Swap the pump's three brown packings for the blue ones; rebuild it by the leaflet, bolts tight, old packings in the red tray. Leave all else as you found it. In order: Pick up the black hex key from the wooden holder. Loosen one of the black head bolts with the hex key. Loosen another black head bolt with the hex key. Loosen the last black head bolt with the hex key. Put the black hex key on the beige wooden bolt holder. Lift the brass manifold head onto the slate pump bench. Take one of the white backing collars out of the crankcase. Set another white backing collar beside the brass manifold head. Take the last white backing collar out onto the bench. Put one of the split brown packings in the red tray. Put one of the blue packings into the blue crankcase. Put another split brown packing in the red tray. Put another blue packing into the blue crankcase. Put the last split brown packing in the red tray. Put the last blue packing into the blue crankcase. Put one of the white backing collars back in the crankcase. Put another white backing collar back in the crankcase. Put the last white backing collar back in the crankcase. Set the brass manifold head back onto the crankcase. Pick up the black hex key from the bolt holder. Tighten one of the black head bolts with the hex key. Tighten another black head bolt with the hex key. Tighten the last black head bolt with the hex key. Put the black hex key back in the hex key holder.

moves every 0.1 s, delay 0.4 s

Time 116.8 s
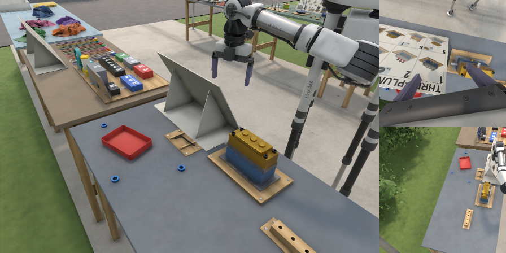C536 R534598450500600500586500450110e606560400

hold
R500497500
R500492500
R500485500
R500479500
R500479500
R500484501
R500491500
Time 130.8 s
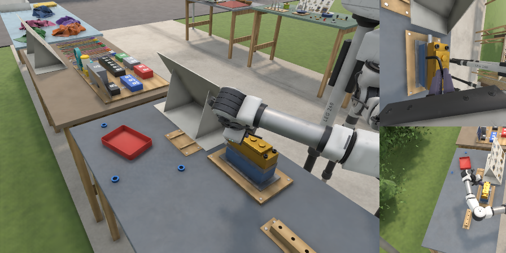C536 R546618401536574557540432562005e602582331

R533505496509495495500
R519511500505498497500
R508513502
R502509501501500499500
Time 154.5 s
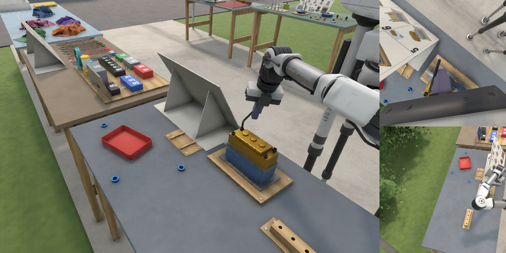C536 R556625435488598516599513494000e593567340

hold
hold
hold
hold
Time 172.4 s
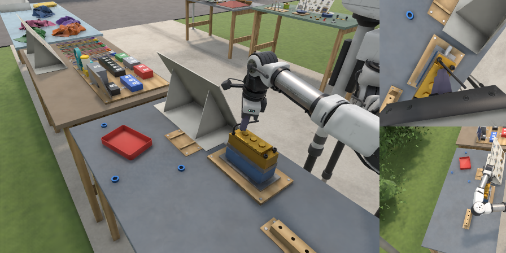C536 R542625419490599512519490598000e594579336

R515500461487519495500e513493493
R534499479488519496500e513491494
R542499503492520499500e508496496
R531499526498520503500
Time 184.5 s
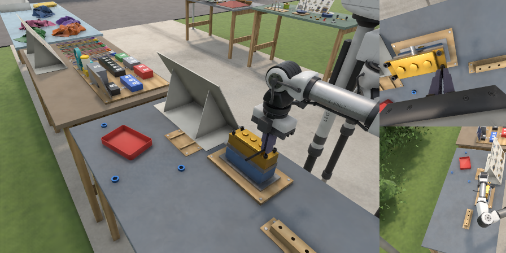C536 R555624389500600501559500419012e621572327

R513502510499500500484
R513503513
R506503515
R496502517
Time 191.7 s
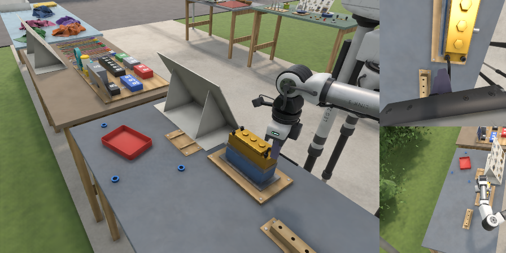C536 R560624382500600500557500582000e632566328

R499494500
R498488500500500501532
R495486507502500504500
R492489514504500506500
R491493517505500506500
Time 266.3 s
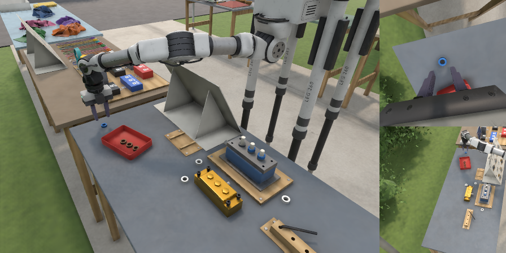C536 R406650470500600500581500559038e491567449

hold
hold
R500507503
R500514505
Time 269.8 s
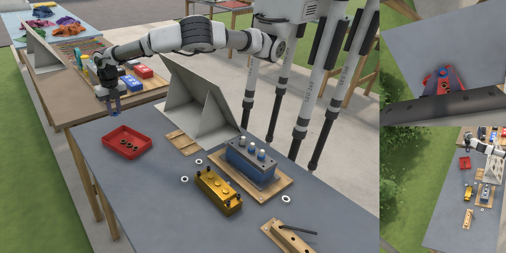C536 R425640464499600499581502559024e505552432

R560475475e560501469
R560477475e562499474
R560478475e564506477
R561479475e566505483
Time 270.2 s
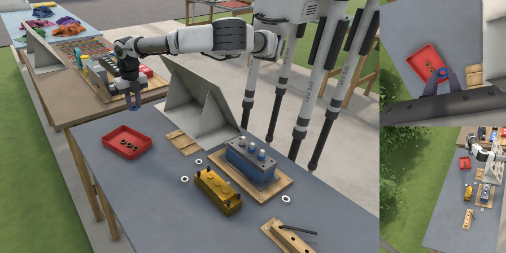C536 R448628454499600500581501559024e527549414

R561481474e570501489
R562483474
R562485474
R563487474
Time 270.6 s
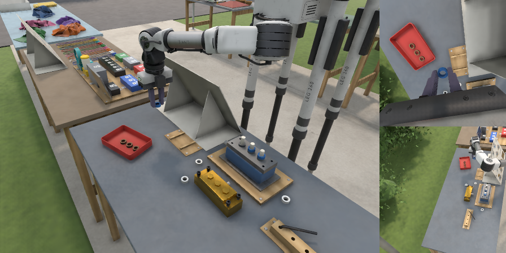C536 R472618445499600500581501559024e552550403

R563491474
R564494474
R564500474
R562507474e572511533
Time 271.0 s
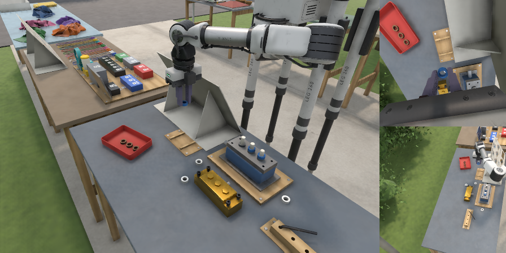C536 R497611434499600500581501559024e581549401

R556518477e561516533
R548528480e550520530
R533535486
R520537491
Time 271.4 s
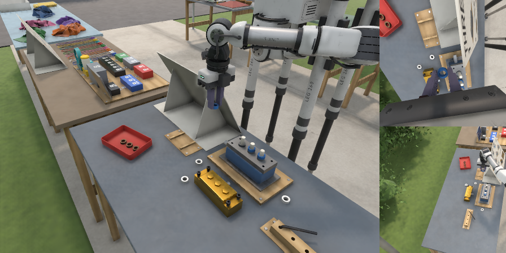C536 R523609424500600500581501559024e611553408

R509532496
R503523499500501500500
R500511500
hold
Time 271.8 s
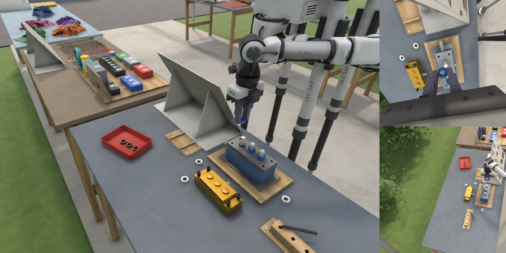C536 R542619416500600500581500559024e632561420

R500500500
hold
hold
hold
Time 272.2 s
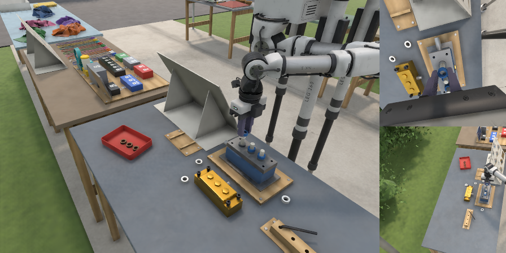C536 R544628415500600500582500558024e634566421

R499506500
R499511500
R500515500
R500516500
R500517500
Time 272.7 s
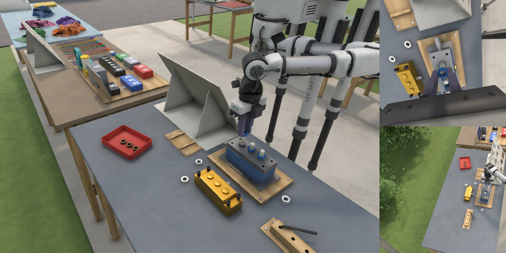C536 R544628415500600500582500558024e634566421

R500516500
R500510500
R500504500
hold
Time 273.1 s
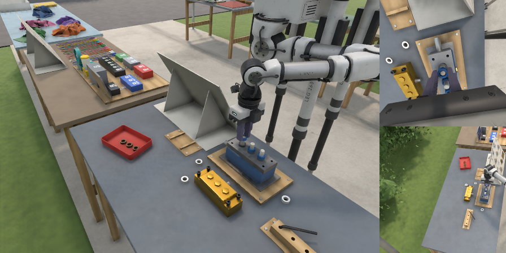C536 R544634415500600500582500558024e634569420

hold
R500501500500500500514
hold
hold
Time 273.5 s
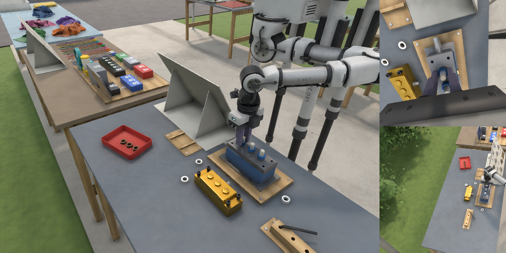C536 R544638415500600500582500558024e634570419

hold
hold
hold
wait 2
R500492500
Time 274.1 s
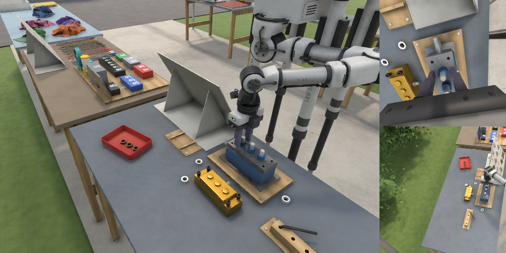C536 R544638415500600500582500558038e634571419

R500483500
R501478500
R502479498
R507483490
R514488480
R522494468
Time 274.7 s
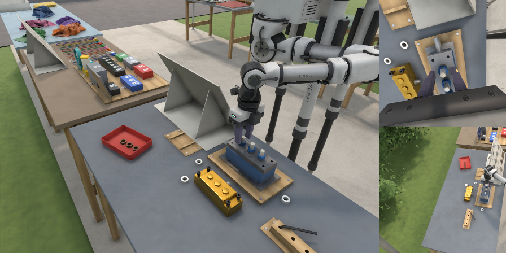C536 R544634415500600500582500558038e634569420

R529498459
R533504453500499500500
R535510451
R534517451
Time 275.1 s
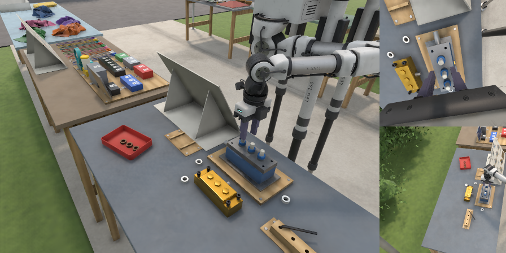C536 R548628410500600500582500558038e636566423

R532524454
R528533460e502520501
R523539467e502525500
R515540478e500523498
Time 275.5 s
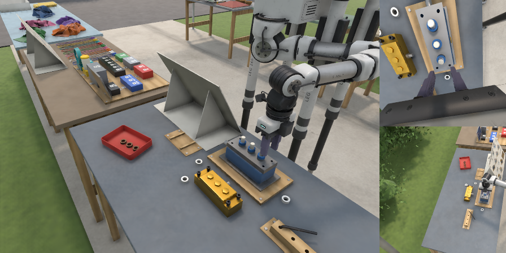C536 R561630391500600500581500559038e642568429

R508535488
R502529496
R500518498
R500510500
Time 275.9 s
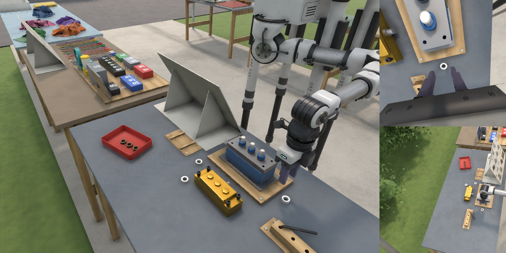C536 R572643376500600501581500559038e644576430

hold
hold
hold
hold
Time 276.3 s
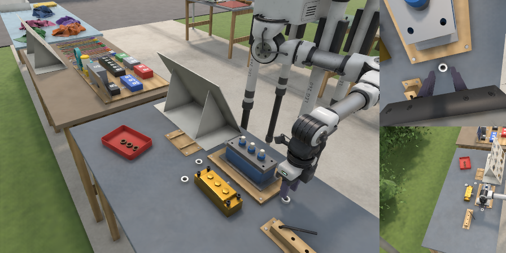C536 R574654374500600500581500559038e643581429

R500507500
R500515500
R500519500
R499517500
R500510500
hold
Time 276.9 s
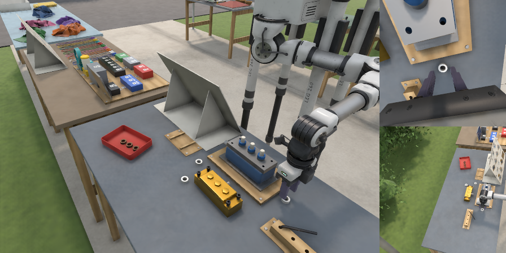C536 R574655374500600500581500559038e643582429

R500500500
R500500500500500500480
hold
hold
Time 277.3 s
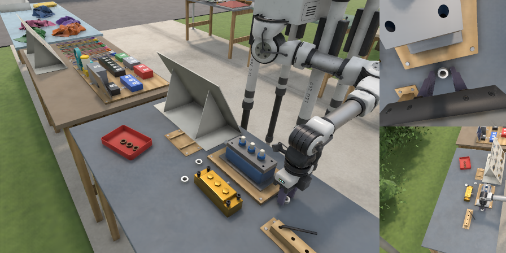C536 R574661374500600500581500558038e643585429

hold
hold
hold
R500500500500500500493
hold
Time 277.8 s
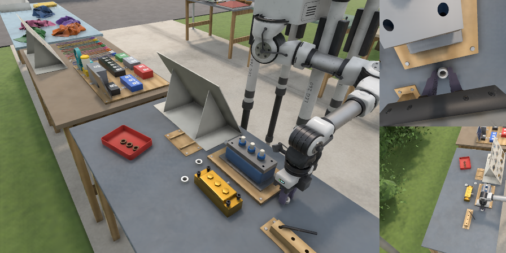C536 R574661374500600500581500558025e643585429

hold
R500492500
R499483502
R495470507
R490462514e504483503
R485455521e503481502
R481453527
R479453531
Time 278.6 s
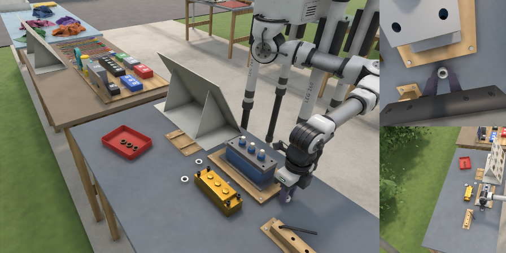C536 R573658374500600500581500558024e643583429

R478458533
R478464531
R480473527
R485487521
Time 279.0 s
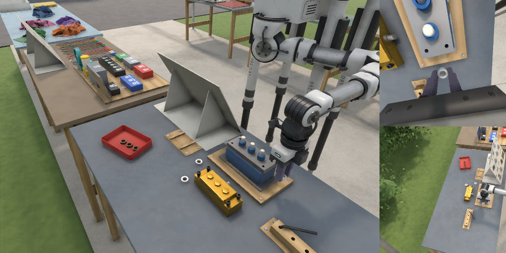C536 R568641382500600499581500559024e644575430

R490498515
R495508508
R498512503
R499509500
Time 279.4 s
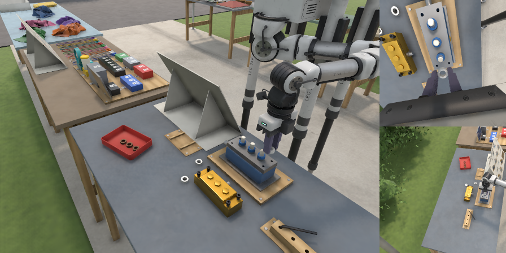C536 R559626394500600499581500559024e642567429

hold
hold
hold
hold
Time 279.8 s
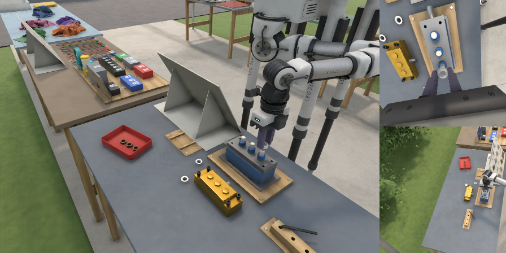C536 R557628398500600500581500559024e641568428

R500505500
R500510500
R500512500
R501511500
R501512500
R500513500
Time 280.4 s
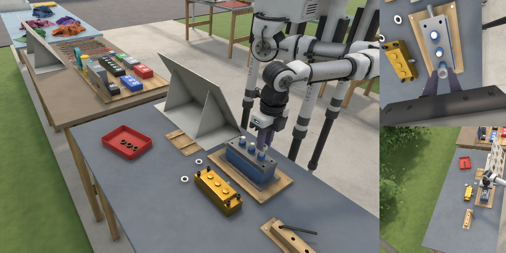C536 R556629398500600500581500559024e641568428

R500508500
R500503500
hold
hold
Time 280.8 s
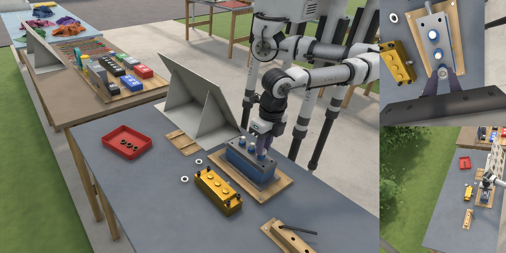C536 R557634398500600500581500558024e642571428

R500501500500500500514
hold
hold
hold
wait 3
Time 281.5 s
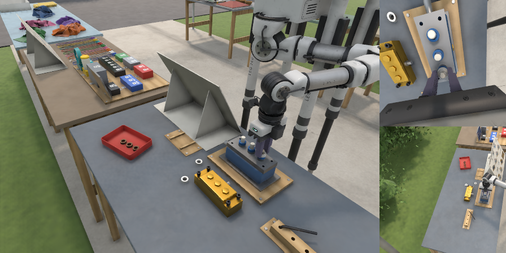C536 R557636398500600500581500558024e642571428

hold
R500491500
R499483499
R496478499
R490479499
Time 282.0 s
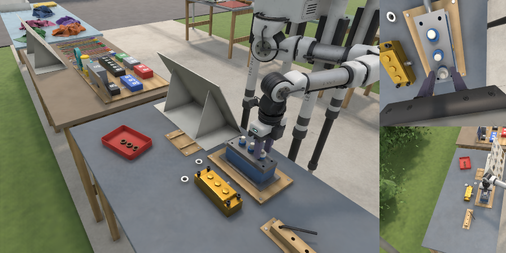C536 R557636398500600500581500558038e641572428

R476484499
R461491497
R448499496
R441506495
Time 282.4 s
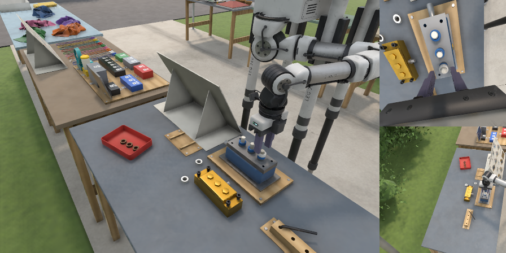C536 R556629398500600500581500559038e641569427

R439512495
R439516495
R440521495
R442525495
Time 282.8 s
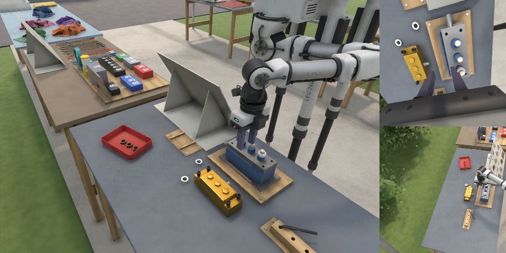C536 R539626397500600500581500558038e630566417

R446531496e448522482
R452535496e453523487
R465537497e466523492
R479534498
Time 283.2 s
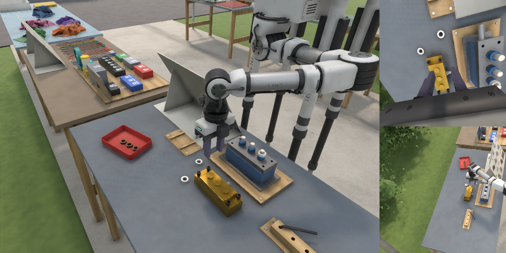C536 R515634394501600500581499559038e607568403

R491527499
R497519499
R500510500
R500503500
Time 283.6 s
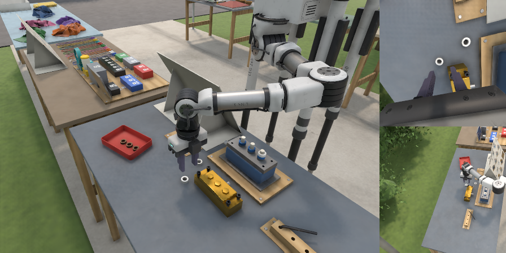C536 R497647393501600500581499558038e587576397

hold
hold
hold
R499507501
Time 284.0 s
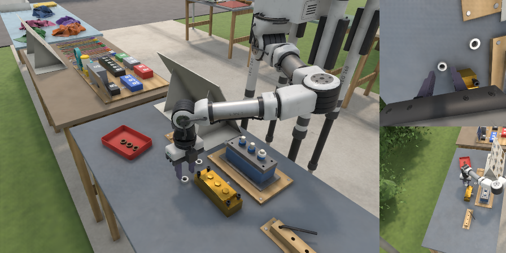C536 R496654393500600500581500558038e584581396

R498514502
R498519503
R499517501
R500510500
hold
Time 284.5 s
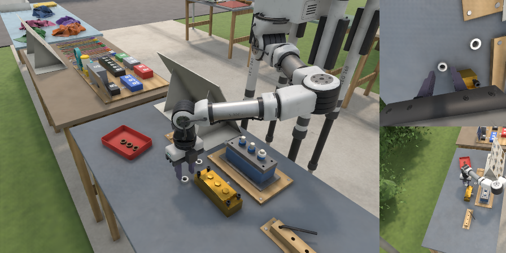C536 R496655393500600500581500558038e584581396

R500500500
R500500500500500501480
hold
hold
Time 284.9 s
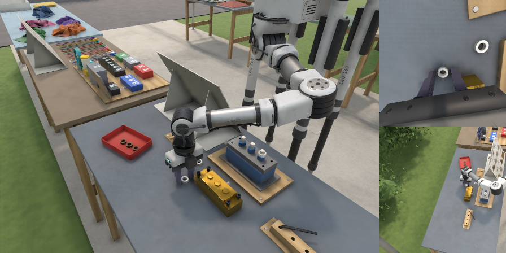C536 R495661394500600500581500558038e583584397

hold
hold
hold
hold
R500500500500500500493
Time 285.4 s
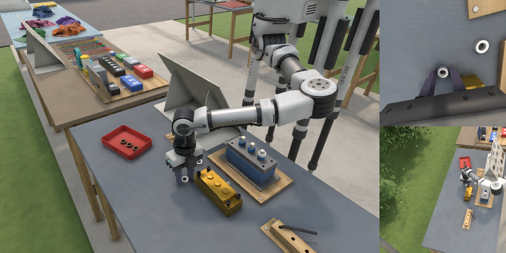C536 R495661394499600500581501558027e584584397

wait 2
R500492500
R500482500
R502467500
R506456501
R513447503
R520445505
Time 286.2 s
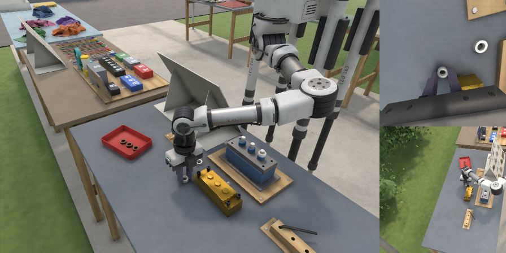C536 R495659394499600500581501558024e584584397

R530448507e530476508
R540454509
R549464511
R554472512
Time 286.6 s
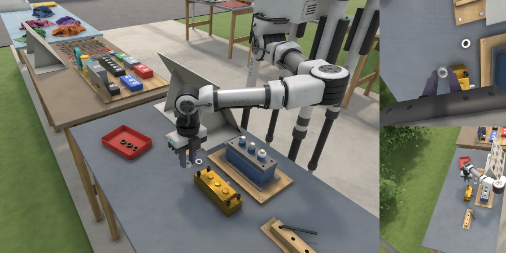C536 R499641394499600500581501558024e588575397

R558483513
R560491514
R560501514
R557508513
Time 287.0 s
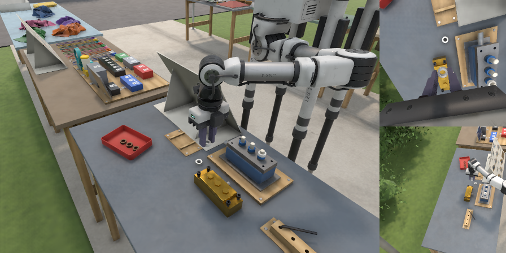C536 R515623398499600499581501558024e603565402

R545514510
R532517507
R517517504
R507515502500500499500
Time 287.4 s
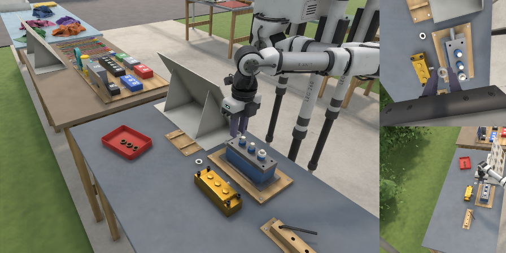C536 R539621404499600499581501558024e626564414

R501509500
hold
hold
hold
